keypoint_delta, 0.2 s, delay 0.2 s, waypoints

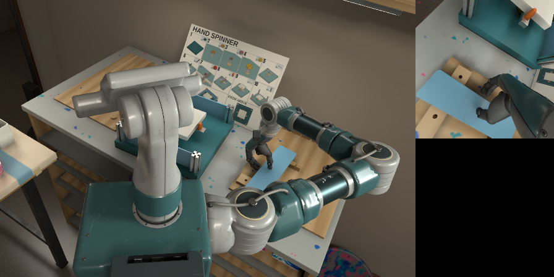R 262 822 759, 43 85 -31, -68 53 51, 35, tips 15 24 125, 24 73 126, 6 74 126, -10 40 66, -21 39 60. Base. Camera 1708, 6 68 73, 100 -9 0

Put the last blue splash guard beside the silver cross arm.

R502503499503497498496502502t500500500i501500500m500500501r500500500l500500500 B500501500
